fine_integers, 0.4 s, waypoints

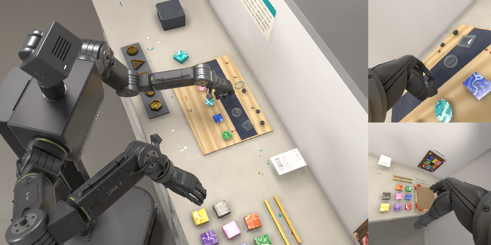R 473 -165 449, 0 0 -100, 100 0 0, 81, tips 13 -10 103, 18 89 104, 3 90 105, -11 90 102, -24 88 86. L 489 435 52, 1 0 -100, -86 -52 -1, 6, tips 15 -25 91, 15 -50 92, 5 -37 55, -9 -35 50, -18 -34 45. Base. Camera 598 -602 1531, -14 51 -85, 97 24 -2
47313,-16532,44943,-22215,-22187,33,8060,1255,-1035,10329,1774,8899,10427,331,8962,10528,-1054,8990,10218,-2366,8784,8576,48857,43512,5199,-27306,15421,-96,600,1480,-2526,9054,1493,-5034,9233,533,-3739,5539,-869,-3465,4997,-1832,-3429,4521,0,0,0

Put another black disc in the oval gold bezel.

47320,-16541,44938,-22215,-22184,27,8060,1252,-1034,10329,1776,8898,10428,330,8961,10528,-1056,8989,10218,-2367,8783,8577,31703,42524,5096,-26197,17306,-73,0,1531,-2983,8869,1593,-4534,8933,533,-3749,5544,-885,-3486,4981,-1803,-3426,4519,-4,3,-1
